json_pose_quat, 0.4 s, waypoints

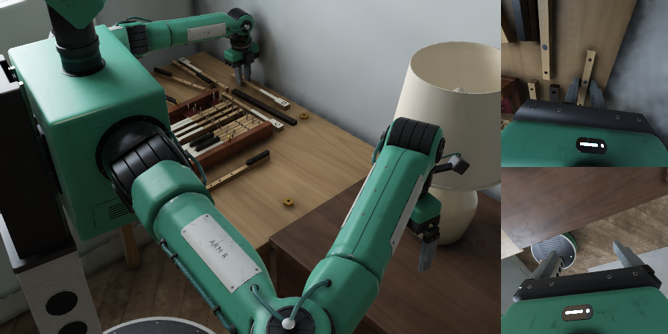R 416 -479 1058, 0 0 -100, 0 -100 0, 110. L 670 575 798, 0 0 -100, 98 18 0, 22. Base. Camera -146 -1037 1824, 36 71 -61, 87 -49 -5
{"right": {"position": [0.416, -0.479, 1.058], "rotation": [0.000, -1.000, 0.000, 0.001], "gripper": 0.110}, "left": {"position": [0.670, 0.575, 0.798], "rotation": [0.001, -0.642, -0.767, -0.001], "gripper": 0.022}, "base": [0.000, 0.000, 0.000]}

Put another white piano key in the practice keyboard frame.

{"left": {"position": [0.670, 0.575, 0.802], "rotation": [0.000, -0.648, -0.762, 0.000], "gripper": 0.000}}
